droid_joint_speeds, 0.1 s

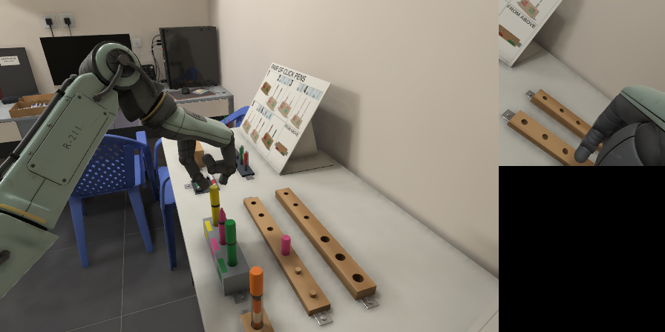R joints -74 14 109 -31 -94 41, 321 500 154, 7 3 -100, 92 39 8, 7, tips 19 37 149, 21 76 150, 8 52 88, -13 48 79. Torso joints 685. Camera 435 -18 450, -7 89 -45, 100 7 -2

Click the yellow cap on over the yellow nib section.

[0.00, 0.01, 0.01, 0.00, -0.01, -0.01, 0.98, 0.001, 0.018, 0.000, 0.008, -0.027, 0.001, 0.000, 0.000, 0.000, 0.000, 0.000, 0.000, 0.000]
